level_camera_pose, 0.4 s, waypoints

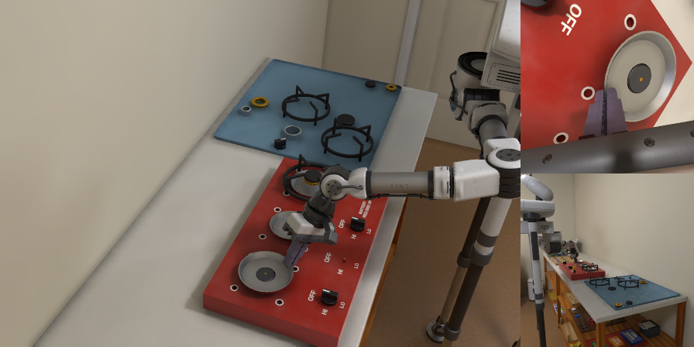R 108 1076 1032, -40 89 -22, -78 -46 -43, 3. Base. Camera 1164, 2 62 78, 100 -4 0
R527769508460589478422454457003 B500500500

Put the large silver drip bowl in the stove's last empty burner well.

R527771508460589478422455458000
